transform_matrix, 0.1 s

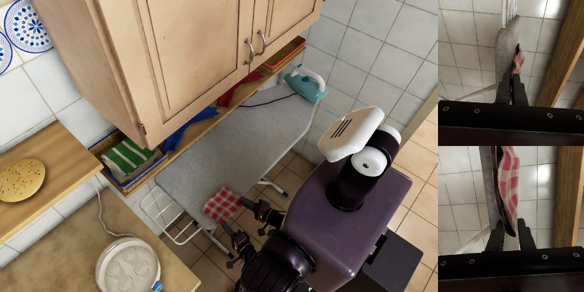R 381 -95 894, 98 14 -10, 10 2 99, 21. L 367 39 885, 98 -17 -11, 11 -2 99, 4. Base. Camera 41 399 2140, 40 -42 -81, -74 -68 -2
right matrix: -0.139 0.102 0.985 0.381 0.990 0.016 0.138 -0.095 -0.002 0.995 -0.103 0.894; gripper: 0.021
left matrix: 0.176 0.105 0.979 0.367 0.984 -0.019 -0.175 0.039 0.000 0.994 -0.107 0.885; gripper: 0.004
base: 0.000 0.000 0.000

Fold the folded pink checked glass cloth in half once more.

right matrix: -0.139 0.103 0.985 0.381 0.990 0.016 0.138 -0.096 -0.001 0.995 -0.104 0.891; gripper: 0.012
left matrix: 0.176 0.105 0.979 0.368 0.984 -0.018 -0.175 0.039 0.000 0.994 -0.106 0.885; gripper: 0.000
